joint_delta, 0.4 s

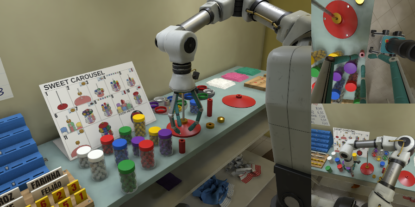R joints 118 25 -111 116 -76 71 110, 385 2 106, 0 1 -100, -91 42 0, 37, tips 0 -25 199, 22 13 199, -22 12 199. Torso joints 287. Base. Camera -89 544 527, 68 -61 -41, -68 -73 -6

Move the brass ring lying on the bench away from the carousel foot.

R500487501493502502506501t500500500i500500500m500500500 B459566488
